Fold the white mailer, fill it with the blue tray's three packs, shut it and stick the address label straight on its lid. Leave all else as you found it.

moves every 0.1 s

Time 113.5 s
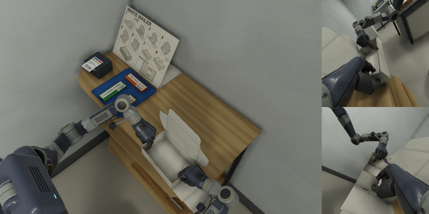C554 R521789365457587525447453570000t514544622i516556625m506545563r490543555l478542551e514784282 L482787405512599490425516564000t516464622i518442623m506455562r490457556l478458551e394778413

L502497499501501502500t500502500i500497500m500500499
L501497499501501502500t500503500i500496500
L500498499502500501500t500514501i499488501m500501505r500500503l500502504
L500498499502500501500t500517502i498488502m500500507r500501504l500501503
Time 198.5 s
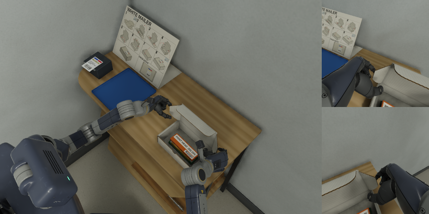C554 R553759383493567574600501509027t515517625i515575626m506543574r490540566l478539559e534743266 L507758434573567486481500402027t515483625i515426626m506456574r490459566l479461560e411782418

R521494484500478500500e491501471 L485495523500521500500
R528499492500478500500e496500488 L495500528500522500500
R531501501501479499500e502502506 L504502530500521499500i500499500
R527504508501483499500 L510505527500517499500
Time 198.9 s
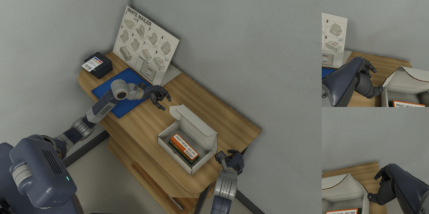C554 R564758379470567568592500540028t515517625i515576626m506543574r490540566l478539559e532743260 L504758445564567463450500413027t515483625i515424626m506456574r490459566l479461560e404779422

R518505511501488500500 L512505519500511499500
R508504507500494500500 L507502508500505499500
L501500501
R498498498500500499500
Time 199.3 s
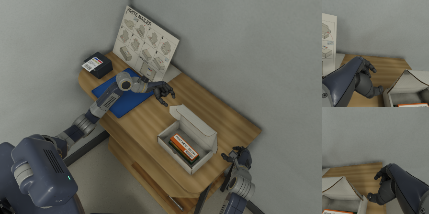C554 R569760382462567564586501550028t515517625i515576626m506543574r490540566l478539559e533747266 L508759450561566456441500419028t515483625i515424626m506456574r490459566l479461560e406776424

hold
hold
hold
hold
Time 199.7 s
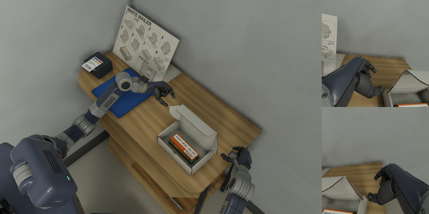C554 R569759382463567564586500550028t515517625i515576626m506543574r490540566l478539559e533747266 L508759450561566457442500419028t515483625i515424626m506456574r490459566l479461560e406776424

L499501499
L500501498500500501500
hold
hold
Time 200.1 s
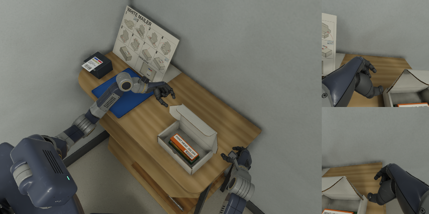C554 R569759382463567564586500550028t515517625i515576626m506543574r490540566l478539559e533747266 L508759450560567457442500419028t515483625i515424626m506456574r490459566l479461560e407776424

R491500506501498498500 L503499492502502498500
R483500511503496496500 L507499484503504496500
R483499512503494496500 L509500483503506497500
R487499511502493498500e502504511 L509499486503508498500
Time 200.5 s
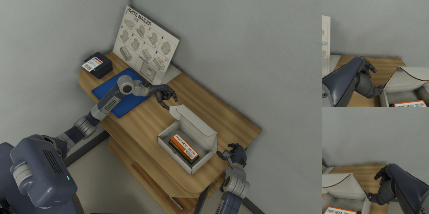C554 R564759386462566564583495555028t515517625i515576626m506543574r490540566l478539559e533749267 L511760445560566456437505422028t515483625i515424626m506456574r490459566l479461560e408778422

R488499511502491498500e502503511 L509499488503509498500
R488500511502490497500e501507511 L509499488503509497500
R487499509503489495500 L507499486504511496500
R485499506504488492500t501501499 L504499485507512495500
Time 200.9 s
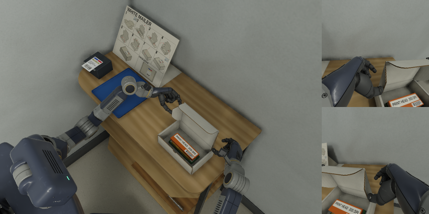C554 R559759390456566560574489567028t514516625i515576626m506543574r490540566l478539559e534752272 L515759439556567450426511433028t514483625i515424626m506456574r490459566l479461560e410777422

R485498505505488491500 L503498486508513494500t501499500
R484497506505487491500 L504498485508513494500
R485498508504487491500t502501500 L505498485508513495500t501499500
R486498508504488492500 L505498486508512496500
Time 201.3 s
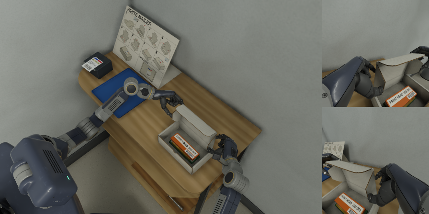C554 R553759392454569556557475578030t514515624i515578626m506543574r490540566l478539559e533757275 L516759433551569448416525451030t514485625i515422626m506456574r490459566l479461560e412778421

R490498505503492495500 L503498491505507497500
Rt501505500i501495499 Lt502497500i501502500
Rt500510499i501490498m500500497r500500498l501501499 Lt502496499
Rt501515498i502485497r500500497l501501497 Li501503499
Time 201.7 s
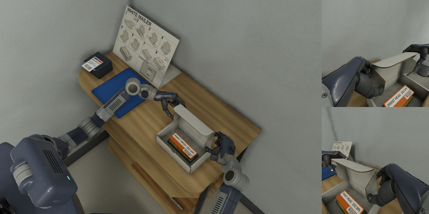C554 R551758394453570554550471581030t515515624i515577625m506543574r490540566l479539559e533759277 L517758431549570448414529458030t515484624i515423626m506456574r490459566l479461560e413778420

Rt501518498i502485498m501500497
R498500501500500500500t501522496i502482497m501500497r500500497l500500498 L500500499t501493500i500506499
R496502504499500501500t503522494i502480494m500500497r500500497l500500498 L500502499499501501500t501492499i500508499m500500498r500500498l500500499
R494504508498500502500t503518494i502482494m500500497l500500498 L501505499498501502500m500500497r500500497l500499498
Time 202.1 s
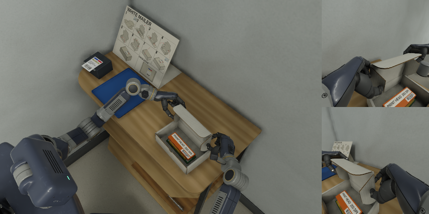C554 R550759394452570554550472582005t514532622i517561623m507543569r490540562l479540556e533758278 L518759431549570447414528458025t515481624i515426625m506456574r490459566l479461559e413777420

R493506510498499502500t504517494i503483493m500500497r500500497l501501498 L502506499498500502500t501492499i501508499
R493507510498499502500t503511496i502491496m500500497l501501498e502496509 L503506499498500502500t500491499i501508499m500500498r500500498l501499498
R492507510498500502500t503519494i502485495m500500497r500501497l500501498 L504506498t500490499i501508499m500500499r500500498l501500498
R493506510499502501500t502519493 L505505496499499501500t500490499i501508499m500500499
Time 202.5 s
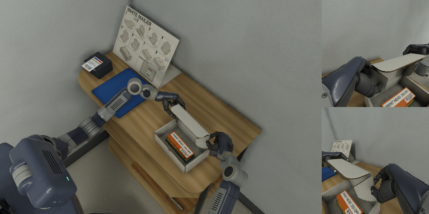C554 R549760397450569552551475582000t515537621i518553620m506543565r490540559l479541553e534757280 L518760431547569446413525457015t516475623i516433624m507457568r490459562l479460557e414777420

R492506511500502501500t503519493m500501498l500501498 L505504495499498501500t500489498i501509498
R491507511500502501500t503521491i502486493r500501499l500501499 L506504494499498501500t500488498i501510498r500499499l500500499
R491507512500502500500t503522491i502485493 L507503493500498500500t500488497i501511498m500499502
R490507511500502500500t503523491m500501499r499501499 L508503491500499500500t500489497i501511497m500499502r499499499l500499499
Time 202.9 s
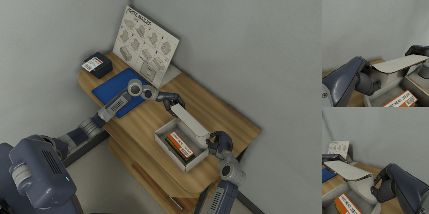C554 R550760399452569555555475579000t515536621i518550620m507544564r490542557l478542551e534756280 L520761432550569447416525452005t516467623i516439624m507457565r490459561l479460555e414778420

R489507511 L507503490500499500500t501488496i502513496r499500499
R489507511499501501500 L507503490t501488496i502513496l500500499e502499500
R489506511 L507502489500501501500t501488496i502513496m500500503r500500499l500500499
R489505510500500500500r500501499 L506501490500500501500t501488496i502511496r500499499
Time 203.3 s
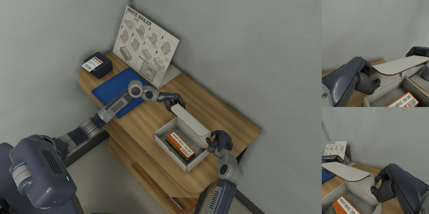C554 R550760400454568556558476578000t515537621i518550620m507545563r490542557l478542551e534756281 L521761432552568448418525449000t516463622i517445622m507456563r490459560l478460554e413778420

R489506510501500500500 L507501489t501486495i502513495r500499499
R489506510 L507501489501501500500t501484495i502514495m500499503r500499499l500500499
L507501488501501500500t501483494i502515494r500500499
Lt501481493i502516493m500499502r500500499
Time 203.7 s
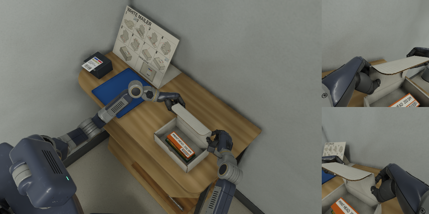C554 R550760401455568558559475576000t515537621i518551621m507545563r490543556l478542551e534756281 L521761433553567449419525447000t516463622i518446623m507456563r490458559l478460553e414778420

Lt501480492i502517492r500500499l501499499
Lt502479491i503518491
L506502488
R488506509500499500500 Lt502477490i503520490m500500501r500499499l500500499
hold
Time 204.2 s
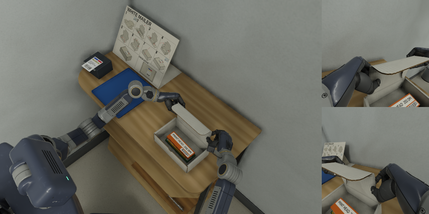C554 R550760401455568558560475576000t515537621i518551621m507545563r490543556l478542551e534756281 L521761433554567449419525447000t516463622i517446623m506455563r490457558l478459552e413778420

Lt502475489i504521489r500499498
Rt503516494i502488494 Lt502481492i503517492m500500501r500500499
Rt501506498i501496498 Lt501493498i501506498r500501500
Rt500499500i500501500 Lt500501500i499499500r500500501
Rt500498500i500501500 Lt500502500i499498500r500500501
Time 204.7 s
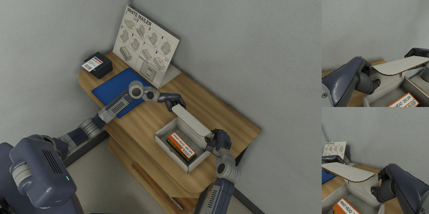C554 R549761402454568557559475577000t514535622i518553621m507545563r490543556l478542551e534756281 L522761431553567449418525448000t516463622i517445623m506455563r490458557l478459552e414778420

Rt501498500i500502500 Lt500503500i499497500
Rt501498500i500503500 Lt500504500i500497500m500500501
Rt500486501i498518503m500500503r500500503l501498503 Lt499515501i498485501m500500503r500502503l500500503
Rt501481502i498522504m500498509r500499504l500499502 L501501496t499519501i499484502m500501509r500502504l500501503
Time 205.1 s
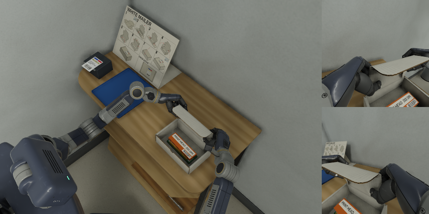C554 R548761403454568557559475577008t515529622i517559622m506545562r490543557l478541552e534757282 L523761431553568449418525449009t516471623i516439623m506455562r490458558l478459552e414778420

Rt501480502r500498507l500498505 Lt499519501i499486502r500500504
Rt501486501i499508501m500499513 Lt499513500m500501513r500500504l501502503
Rt501492500m500501512r500500503 Li499497500m500499511l501501503
Ri500502500m500502512r500500502l501500502 Lt500502500m500498511l501501503
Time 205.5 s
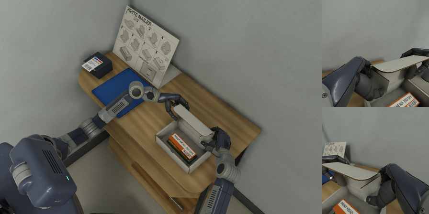C554 R549760402455568558559474576037t515508624i515577625m507542570r490541563l478539557e534757281 L522760432553568449418525448034t514490624i515425625m506457569r490459564l479461557e414778420

Rt501500500i500501500m499503512r500500502 Lt500498501i500499500m500497511r500500502
Rt500505500l501500502 Lt500493501m499498511l500500502
Rt500508500m499503511 Lt500493500m499498511r500501501
R491504504499498500500t499507500r500499501 L504504491500502501500t501494500m499498511r500501501
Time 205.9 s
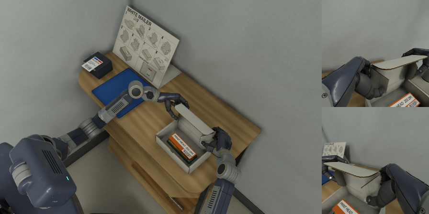C554 R550760402455567558560474576036t516509624i515578625m506543574r490541565l479539559e534757281 L522760432554568449419525448032t514487624i515424625m506457573r490459565l479461559e414778420

R491504503t500506500l500500501 L503504491t501495500
R492504503498497500500 L503505491500503502500m500498509
R492504502498496500500t500504501 L502505492500504502500m500498507
R493504500499496500500t500502500 L500504493501504501500t500498500
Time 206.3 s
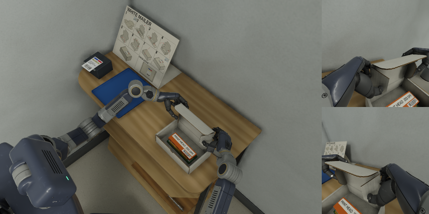C554 R549760401453568557558475578030t515516624i515578625m506544576r490540566l479539560e534756281 L521760432552568448417525449027t515482624i515424625m506457577r490460566l479461559e414777420

R495504498499495500500t499500500m500502506 L498504494501504501500t500499500
R498503496498495499500t500499500 L496504498501505502500t500501500
R501502493498496499500m501500502 L494502501501505502500t500501500m500499505
R505499488m501500500 L490500505m500499504
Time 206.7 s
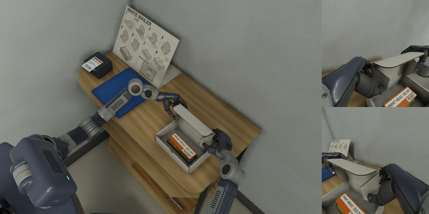C554 R549761399451569553553476581031t515515624i515578625m506545581r490540566l479539560e533757281 L520761432548569446414524454027t515482624i515424625m506456581r490460566l479461559e414777421

R510496483500501501500m500499495 L486497510500500500500m500500499
R511494481500505502500m500499494e499498485 L482494513499496500500m500501496
R512492483500508501500m500499495e500493484 L480493513498494500500m500501495
R512484495495509497500 L476497507501497504500
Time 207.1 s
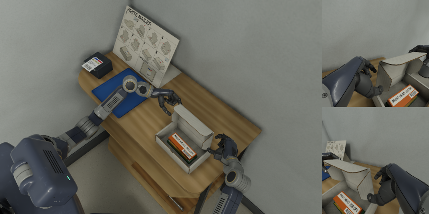C554 R555759392453569555558477578030t515515624i515578625m506544576r490540566l479539560e533756275 L513760437550569447416523451027t515483624i515424625m506456579r490460566l479461559e409778422

R512476510490510493500 L472503500504502509500m500501498
R512471523486510490500 L468508495507507513500m500501498
R512468528484510489500 L466510490508511516500m500500498
R510468530484511489500 L467511487508512516500m500500498e489487510
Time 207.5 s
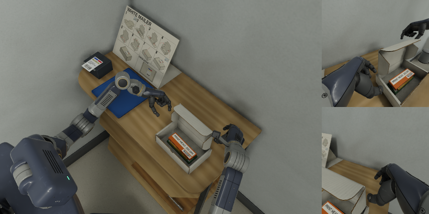C554 R561748399470584546567484573030t515515624i515578625m506544575r490540566l479539560e537735285 L499763435532581450409511460027t515483624i515424625m506457576r490460566l479461559e404775425

R506471530486510489500 L471513487508510514500
R495481529490507492500e489465541 L485517487506507510500m500500499
R484493528494504495500 L499519487
R477501528 L503513491
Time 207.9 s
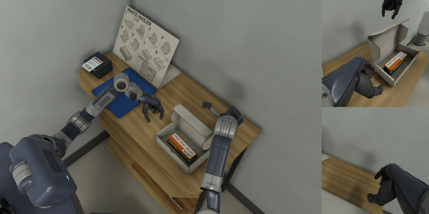C554 R560740412485593534573487567030t515515624i515578625m506544575r490540566l479539560e533719302 L491771430515588455405501470027t515483624i515424625m506457575r490460566l479461559e401775426

R472505528
R470507528e492498525
R471507526e491497524
R482503516
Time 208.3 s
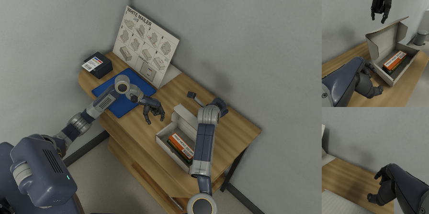C554 R548743425486593534573487567030t515515624i515578625m506544575r490540566l479539560e529717312 L491772430515588455405500470027t515483624i515424625m506457575r490460566l479461559e401775425

hold
hold
R500500497
hold
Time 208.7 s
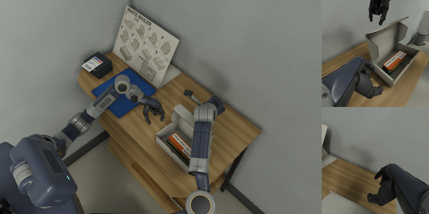C554 R547743426486593534573487567030t515515624i515578625m506544575r490540566l479539560e529717313 L492772430515588455405500470027t515483624i515424625m506457575r490460566l479461559e401775425

hold
R499499499
hold
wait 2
R498502498500501500500 L505503492500501500500
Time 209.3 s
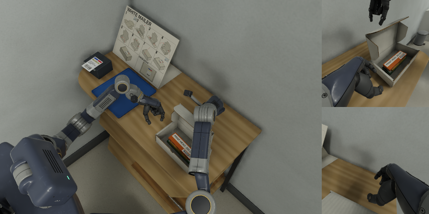C554 R547743426486593534573487567030t515515624i515578625m506544575r490540566l479539560e529717313 L492772429515588455405500470027t515483624i515424625m506457575r490460566l479461559e401775425

R497504497 L509508487500502500500
R497505496 L510511487
R497506496499501500500 L507511490
R497506496 L504509493
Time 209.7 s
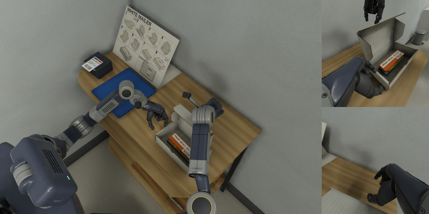C554 R546746425486593534574487566030t515515624i515578625m506544575r490540566l479539560e529718312 L495776425514588455404500472027t515483624i515424625m506457575r490460566l479461559e403778423

R496505496 L501508497
R494505495498501500500 L500507498
R491506492495501500500 L500509498500501501500i499499500
R484507487490500499500
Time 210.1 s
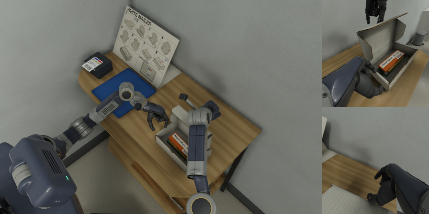C554 R542749422487595529575491566030t516516625i515578625m506544575r490540566l479539560e529717312 L496778424515588455404502472027t515483624i516425625m506457575r490460566l479461559e403779422

R477507482485501499500 L499509498
R474510481482501497500t499499500e491485510 Li499498501
R474513482482500496500e490486512
R475516483485499496500e492490510 Li498497501
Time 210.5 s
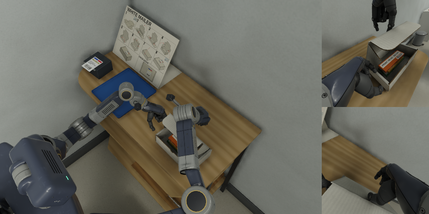C554 R532754413492600504575504566027t515518624i515578625m506544575r490540566l479539560e526712315 L496778424516588455404503472027t515483624i516425625m506457575r490460566l479461559e403780422

R477519483488499496500t500496500e495495506 L499509498
R479523483t500495500e501501499
R481525484498500499500t500494500e504503494 Li498496501
R485529486t500494500e505507494
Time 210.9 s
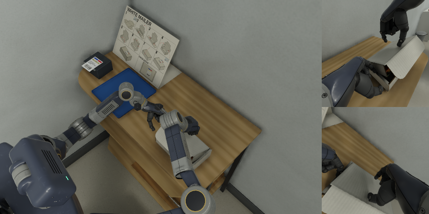C554 R523764406495600496575506566029t515517624i515578625m506544575r490540566l479539560e526711314 L496778424516588455404503472027t515483624i516425625m506457575r490460566l479461559e403780422

R489528490t500494500e505509496 Li497496501
R498508498
R507484506
R512470510 Li498495500
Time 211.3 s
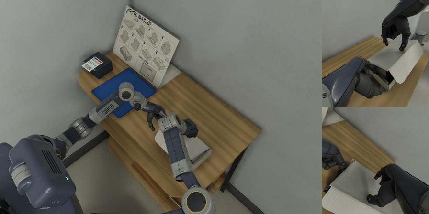C554 R523764406495600495575507566034t515512624i515578625m506544575r490540566l479539560e527712313 L496778424516588455404503472027t515483624i515425626m506457575r490460566l479461559e403780422

R515464512t500500501
R515462513501500501500
R512466510t500501501e495499509 Li498495501
R498480497501500499500t500503500e501502500 Li497494501
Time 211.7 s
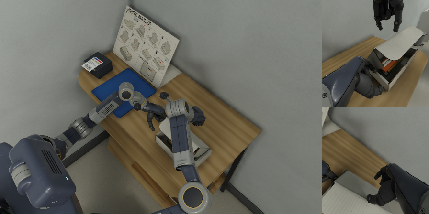C554 R528750410494600496575507566033t515512625i515578625m506544575r490540566l479539560e524710317 L496778424516588455404503472027t515483624i515425625m506457575r490460566l479461559e403780422

R483495484501500498500e507506491
R474502476501500498500
R473505476501500498500e507505487
R483504485e504505494
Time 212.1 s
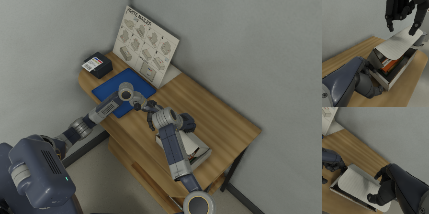C554 R518750401497600498575503566031t515515625i515578625m506544575r490540566l479539560e527711312 L496778424516588455404503472027t515483624i515424626m506457575r490460566l479461559e403780422

Li498494500
Li498494500
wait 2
Li497493501
hold
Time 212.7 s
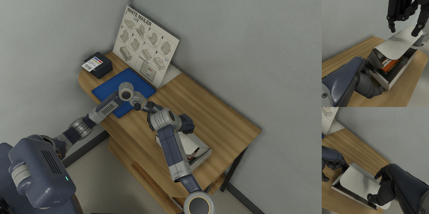C554 R517750401497600498575504566031t515515625i515578625m506544575r490540566l479539560e528712312 L496778424516588455404503472027t515483624i515424625m506457575r490460566l479461559e403780422

Li497493501
hold
Li497492500
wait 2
R500511499
R500520498500499499500
R500521499501499499500
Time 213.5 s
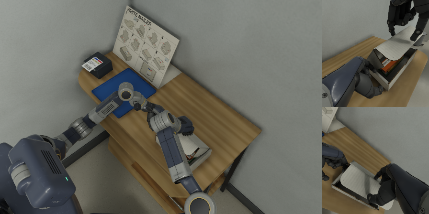C554 R517755400498600498575503566031t515515625i515578625m506544575r490540566l479539560e529714311 L496778424516588455404503472027t515483624i515424625m506457575r490460566l479461559e403780422

R501519500502500498500
R503517501505501495500 Li498492500
R503516502507500492500i499501500
R503516501508500491500t500503499e502502495
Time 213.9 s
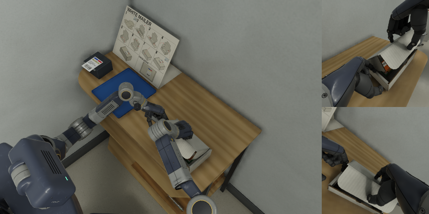C554 R518761401503600503575495566033t515513625i515578625m506544575r490540566l479539560e530718310 L496778424516588455404503472027t515483624i515424625m506457575r490460566l479461559e403780422

R502516500508500491500t500504499i500497500m500500499
R500517499507500492500t500508499i501492499m500500497r500501498l500500498
R499518499506500493500r500500497
R497517497505500495500t500509500i501494500m500500497r500500497l501500497 Li497492501
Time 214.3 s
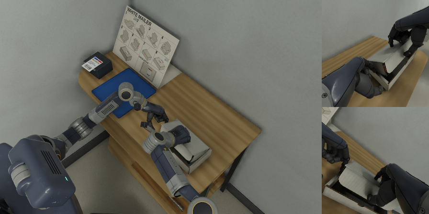C554 R518769401518597516573477565030t515514624i515574625m506544572r490540564l478539558e531720308 L496778424516588455404503472027t515483624i515423625m506457575r490460566l479461559e403780422

R495516495i500497500m500500497r500500497
R495514495498500502500t500506500i500499501m500500497r500500497l501501498
R496511495495500506500t500503500i500499500m500500497r500501498l500501498
R497507497495500505500t500502500i500499500e499499502
